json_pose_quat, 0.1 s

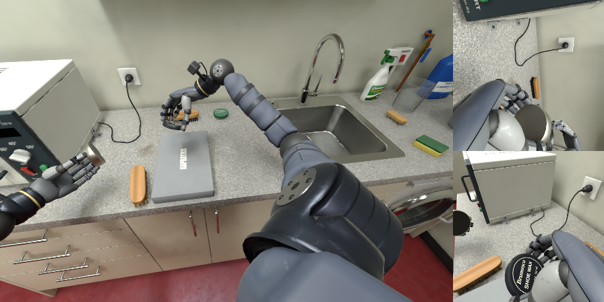R 556 -386 188, 0 60 -80, 100 3 2, 72, tips 15 1 125, 21 87 125, 4 90 125, -13 85 122, -28 85 109. L 638 -139 182, -19 -94 28, -71 33 62, 63, tips 15 -7 125, 21 -83 126, 4 -87 125, -13 -82 121, -28 -82 109. Camera 100 -66 566, 43 -58 -69, -80 -60 0
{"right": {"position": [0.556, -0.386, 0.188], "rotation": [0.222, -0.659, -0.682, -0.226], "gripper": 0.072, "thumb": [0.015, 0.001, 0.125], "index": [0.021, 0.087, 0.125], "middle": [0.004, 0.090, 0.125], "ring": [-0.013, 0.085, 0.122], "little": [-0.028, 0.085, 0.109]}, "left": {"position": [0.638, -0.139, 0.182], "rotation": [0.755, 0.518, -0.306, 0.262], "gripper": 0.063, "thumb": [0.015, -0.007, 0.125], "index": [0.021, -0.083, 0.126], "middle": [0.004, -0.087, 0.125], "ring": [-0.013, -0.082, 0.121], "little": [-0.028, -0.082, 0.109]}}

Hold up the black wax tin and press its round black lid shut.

{"right": {"position": [0.576, -0.368, 0.205], "rotation": [0.234, -0.644, -0.687, -0.241], "gripper": 0.057, "thumb": [0.015, 0.024, 0.124], "index": [0.021, 0.077, 0.125], "middle": [0.004, 0.081, 0.124], "ring": [-0.013, 0.082, 0.122]}, "left": {"position": [0.633, -0.141, 0.192], "rotation": [0.798, 0.478, -0.252, 0.267], "gripper": 0.048, "thumb": [0.015, -0.029, 0.123], "index": [0.020, -0.071, 0.125], "middle": [0.004, -0.078, 0.125], "ring": [-0.012, -0.079, 0.121]}}
